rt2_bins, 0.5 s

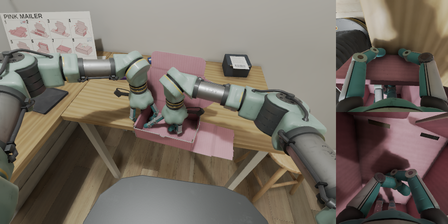R 490 40 795, 0 -3 -100, -89 46 -1, 89, tips 0 29 99, -11 -7 122, -99 58 125. L 524 169 817, 0 -2 -100, 91 42 -1, 37, tips 0 25 146, 22 -13 147, -25 -15 147. Base. Head 8 48. Camera 104 12 1340, 66 9 -75, 14 -99 0

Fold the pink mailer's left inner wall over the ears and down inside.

0 128 128 128 128 128 128 94 128 128 130 128 128 128 125 130 125 128 128 128 128 128 128 190 128 128 128 128 128 128 128 128 128 128 128 128 128 128
